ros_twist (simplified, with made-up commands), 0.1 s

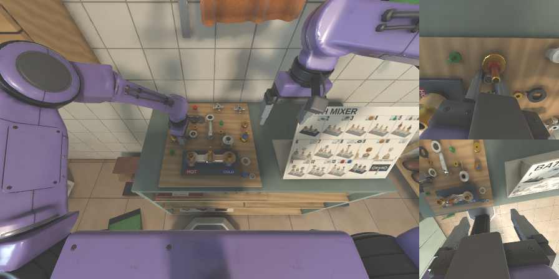R 390 -190 314, 0 0 -100, 0 -100 0, 94. L 511 119 27, 0 0 -100, 98 -18 0, 32. Base. Head 0 57. Camera 120 0 629, 54 0 -84, 0 -100 0

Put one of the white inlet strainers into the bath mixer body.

right_twist: {linear: {x: 0.000, y: 0.000, z: 0.000}, angular: {x: 0.00, y: 0.00, z: 0.00}}
right_gripper: {position: 0.094}
left_twist: {linear: {x: 0.000, y: 0.000, z: 0.000}, angular: {x: 0.00, y: 0.00, z: 0.00}}
left_gripper: {position: 0.009}
cmd_vel: {linear: {x: 0.000, y: 0.000}, angular: {z: 0.00}}
head: {pan: 0.00, tilt: 0.00}
